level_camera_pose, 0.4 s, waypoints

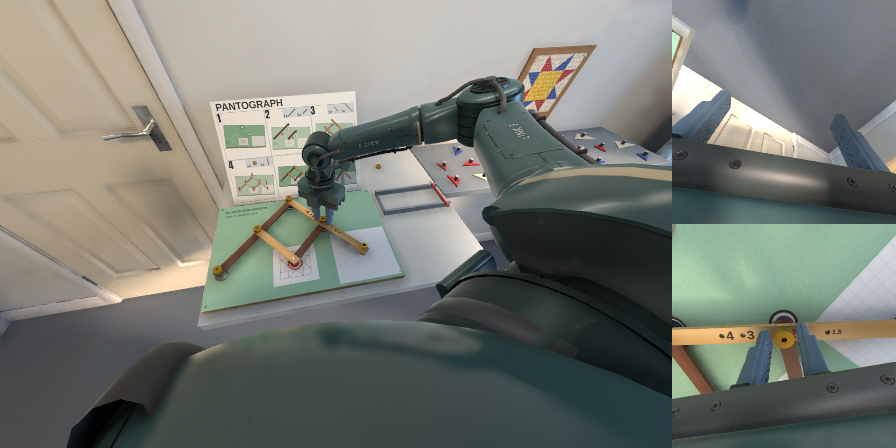R -36 475 439, 0 100 0, 88 0 -48, 28. L -531 200 24, 0 100 0, -82 0 -57, 110. Base. Head -35 49. Camera 530, 0 75 66, 100 0 0
R491619360500600500588500452028 L367550256500600500418500443110 B500500500 E500500

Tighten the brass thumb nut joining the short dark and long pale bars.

R491619360500600500591500541028
